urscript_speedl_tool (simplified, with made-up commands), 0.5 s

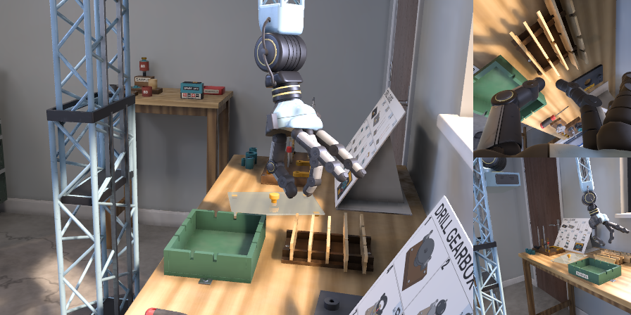R 139 364 1119, 17 94 -29, 69 -32 -65, 20, tips 0 -26 176, 30 125 157, 0 17 178, -30 125 157. Camera 516, 1 26 96, 100 -2 0

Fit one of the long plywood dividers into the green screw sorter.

speedl(in_tool([0.143, 0.134, 0.103, 0.34, 0.31, -0.91]), a=5)
rq_move(232)
set_thumb([0.000, 0.003, -0.001])
set_index([0.000, 0.000, -0.001])
set_middle([0.000, 0.001, -0.001])
set_ring([0.000, 0.000, -0.001])
